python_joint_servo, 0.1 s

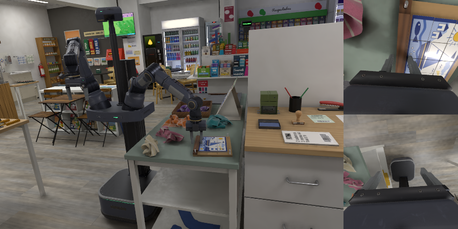R joints -47 35 -18 83 -7 74 34, 446 4 306, 0 0 -100, 0 -100 0, 110. L joints 39 57 -45 58 32 58 114, 351 689 33, 0 0 -100, -15 99 0, 40. Torso joints 558. Base. Camera 1571 1002 576, -90 -33 -28, -32 94 -8
right.servo_j([-0.813, 0.615, -0.311, 1.446, -0.126, 1.289, 0.586])
right.gripper.move(0.110)
left.servo_j([0.680, 0.992, -0.785, 1.010, 0.557, 1.021, 1.993])
left.gripper.move(0.040)
torso.move(0.558)
base.move(0.000, 0.000, 0.000)

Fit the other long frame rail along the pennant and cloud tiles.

left.servo_j([0.678, 0.989, -0.787, 1.012, 0.555, 1.022, 1.994])
